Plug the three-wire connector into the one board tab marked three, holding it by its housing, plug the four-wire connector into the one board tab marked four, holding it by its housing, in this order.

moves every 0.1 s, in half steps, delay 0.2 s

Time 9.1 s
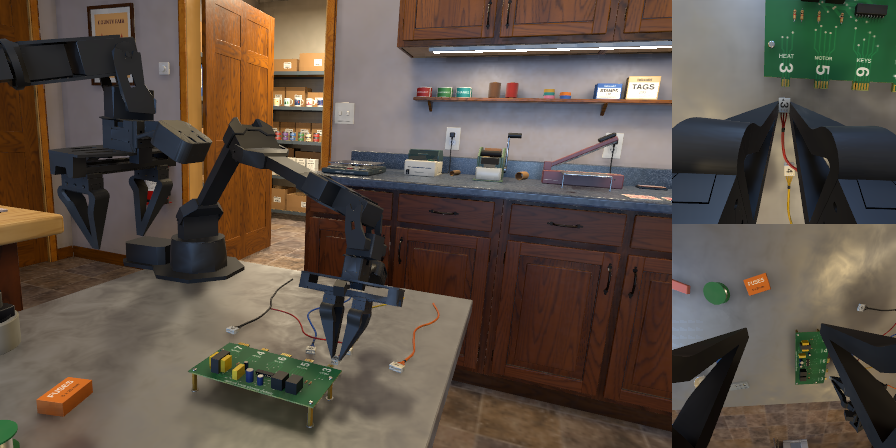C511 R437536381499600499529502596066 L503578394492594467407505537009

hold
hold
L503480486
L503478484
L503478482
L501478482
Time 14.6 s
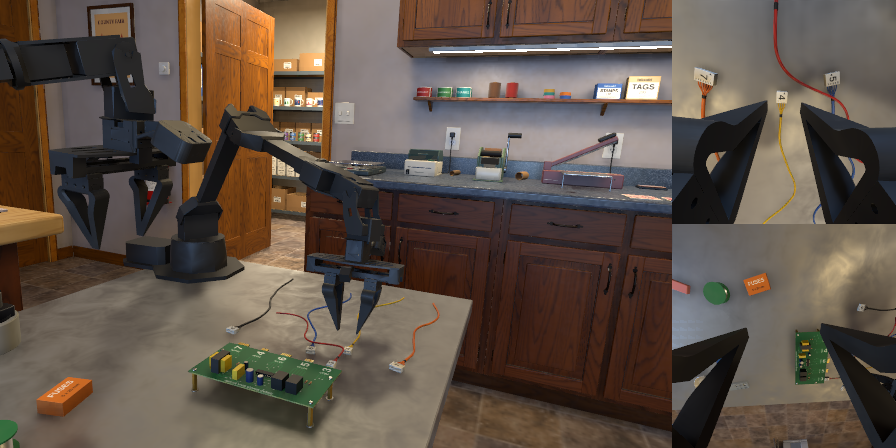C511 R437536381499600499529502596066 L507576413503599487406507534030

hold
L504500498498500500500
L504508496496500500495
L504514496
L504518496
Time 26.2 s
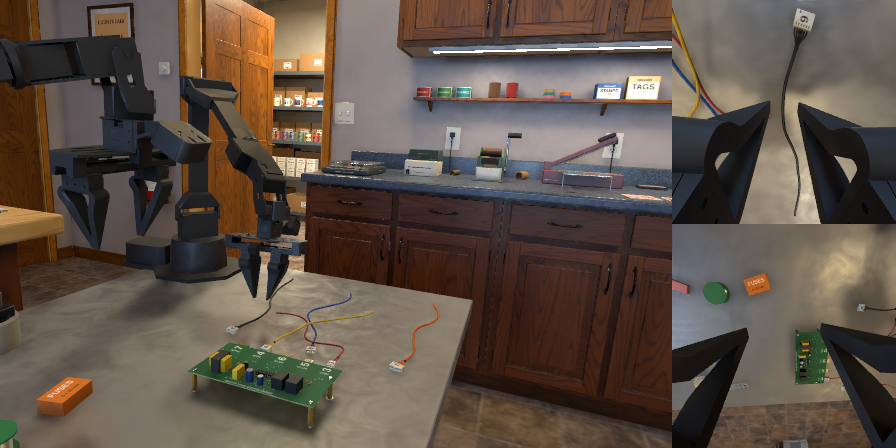C511 R437536381499600499529502596066 L468576443503599486406508532025

L502500500
hold
L502500500500500500495
L502506500
L502514500
L502520500
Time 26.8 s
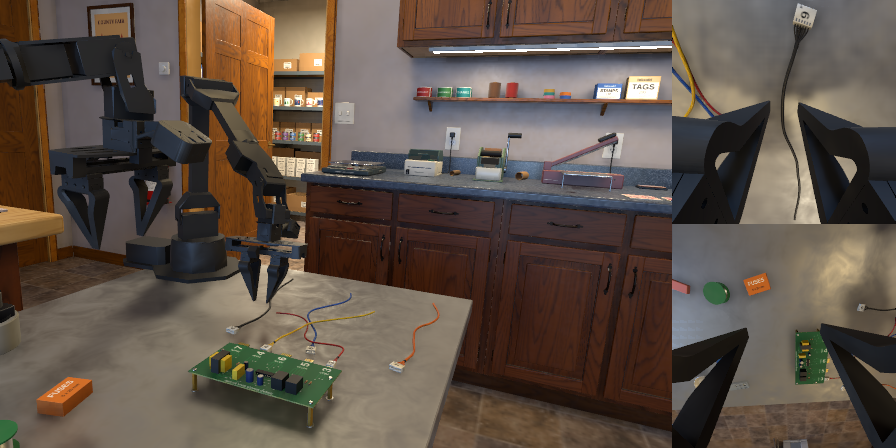C511 R437536381499600499529502596066 L468577443503599486406508532022

L502524502
L502524502498500500500
L504520502
L504516502
L504510500
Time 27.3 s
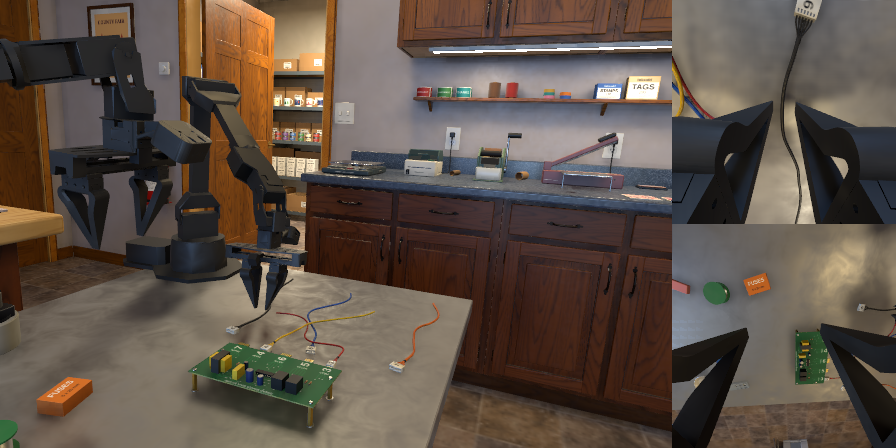C511 R437536381499600499529502596066 L468581444503599486406507532020

L502508500
hold
hold
L502500500
hold
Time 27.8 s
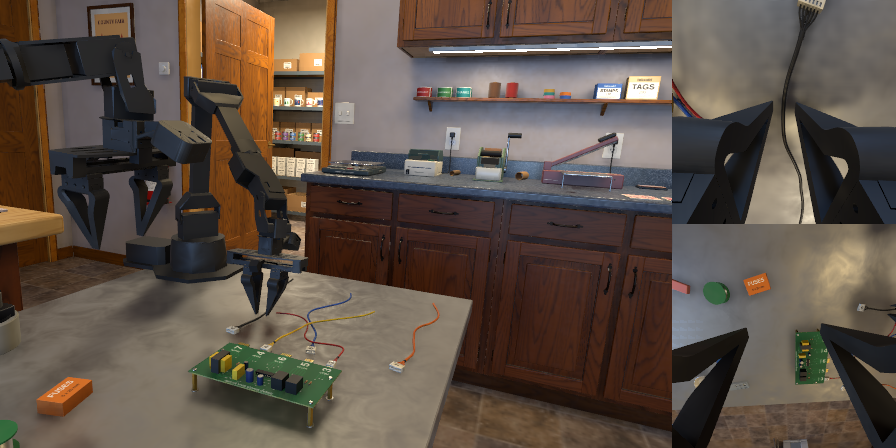C511 R437536381499600499529502596066 L468584444503599486406507532020

hold
L502500500498500500480
hold
hold
hold
hold
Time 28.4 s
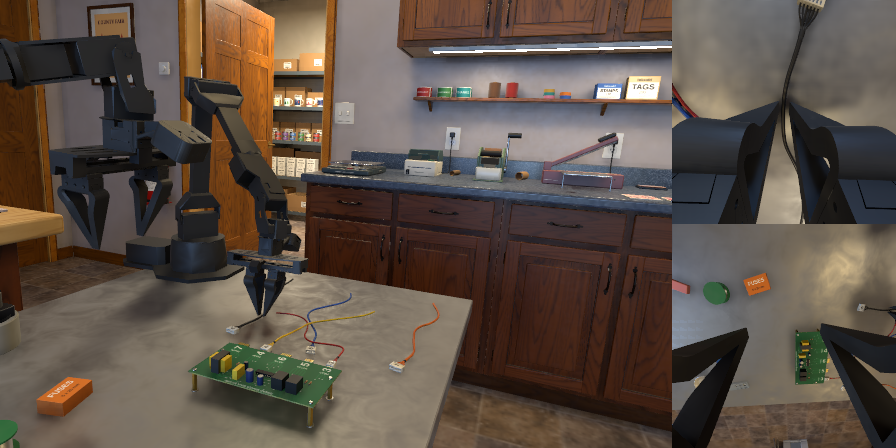C511 R437536381499600499529502596066 L468584444502599485406507532005

hold
L492492501498492498500
L476484502498478498500
L460480503496464496500
L450482504496460496500
L456484503496464496500
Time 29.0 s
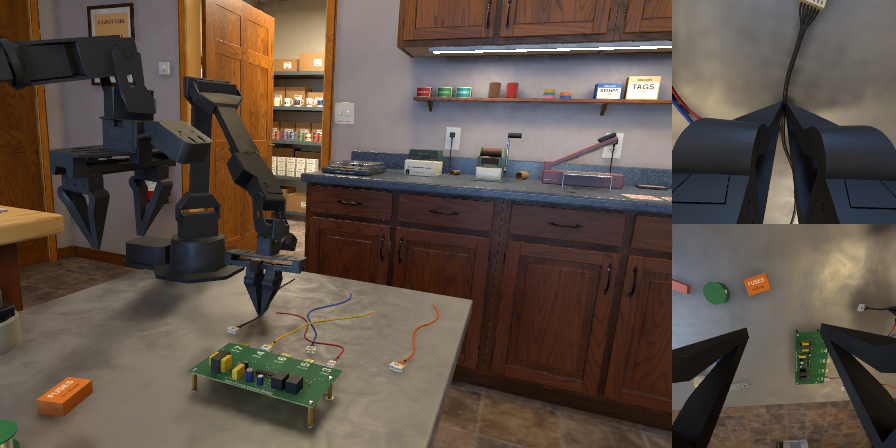C511 R437536381499600499529502596066 L466584445503599486403506524003

L466490504496470496500
L478492504498480496500
hold
hold
hold
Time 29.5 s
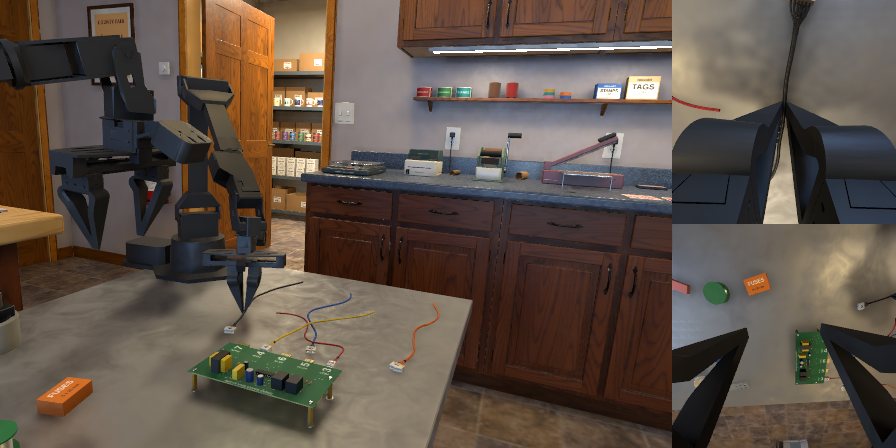C511 R437536381499600499529502596066 L458584446507599488400507501003

L502490496496500498500
hold
hold
hold
L502490496496500498517
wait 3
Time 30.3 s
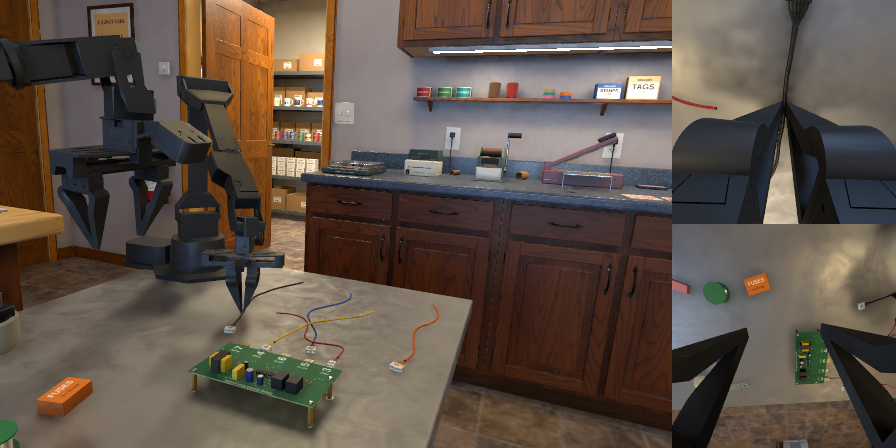C511 R437536381499600499529502596066 L458584446507599488400507501004

hold
hold
L504476494496500498505
L507452491
L510422493496500496516
L512394495494500496500
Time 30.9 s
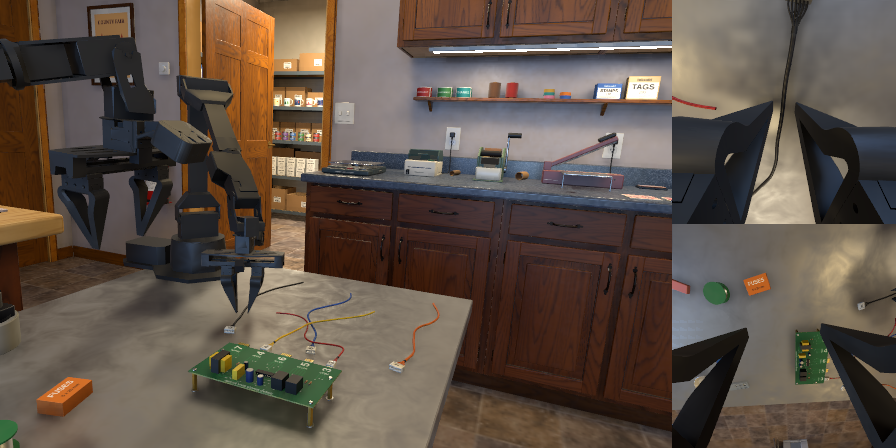C511 R437536381499600499529502596066 L458584446507599488400507501023

L510382501494500496517
L511382507
L511390509494500496513
L511400509
L509412507494500496507
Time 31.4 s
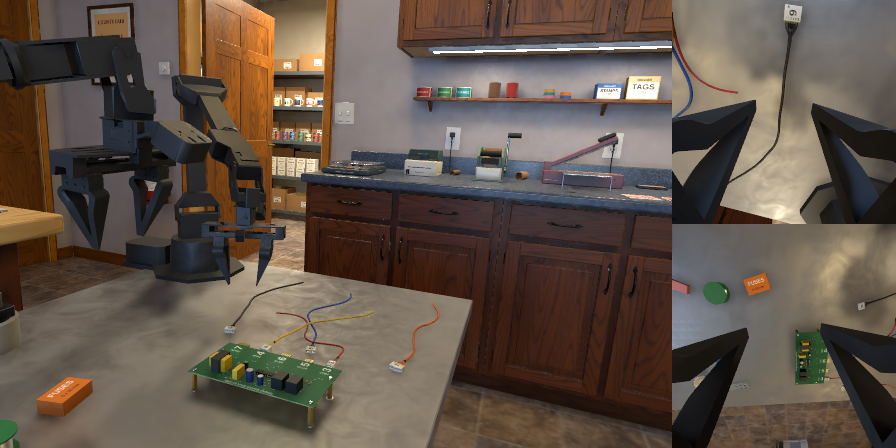C511 R437536381499600499529502596066 L458568448507599488400507501051

L508424505
L506440504
hold
hold
hold
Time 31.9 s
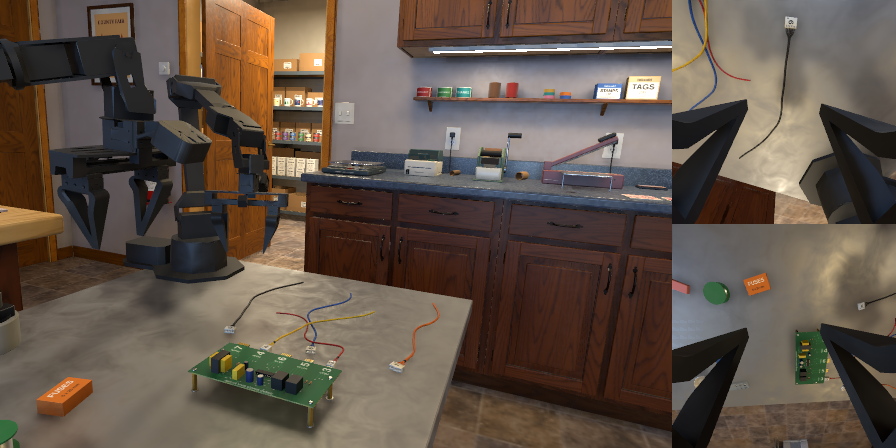C511 R437536381499600499529502596066 L459555450507599488400507501066

L506478494
hold
hold
hold
hold
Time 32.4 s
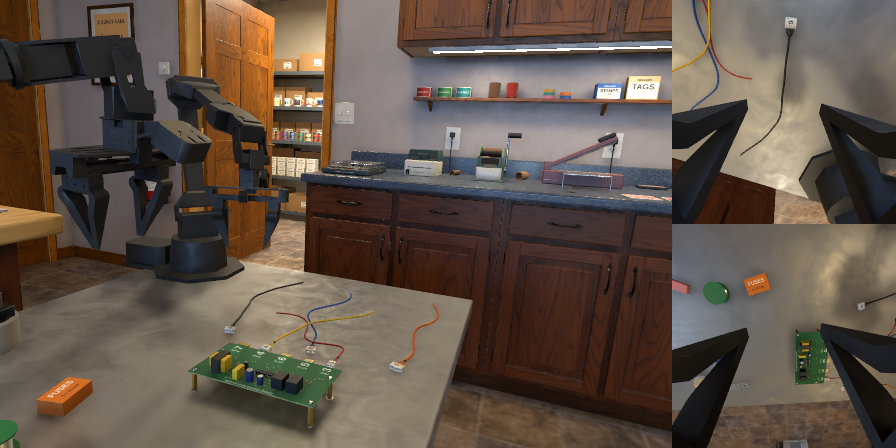C511 R437536381499600499529502596066 L459553451507599488400507501066

hold
hold
hold
hold
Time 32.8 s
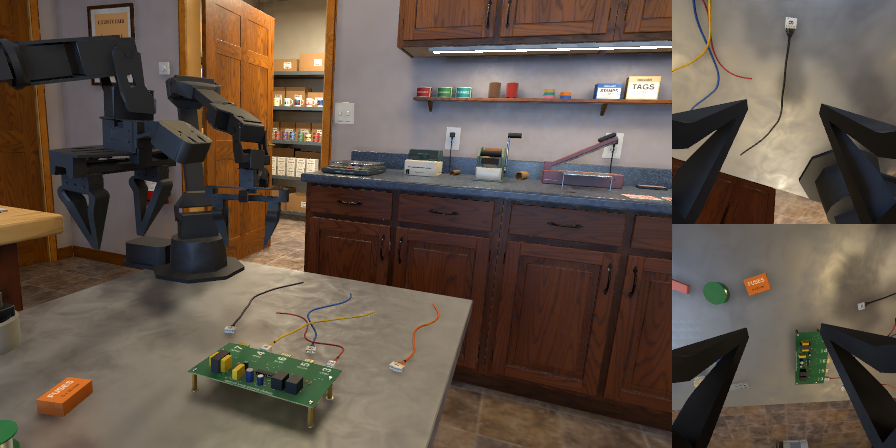C511 R437536381499600499529502596066 L459553451507599488400507501066

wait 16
L504482494
done
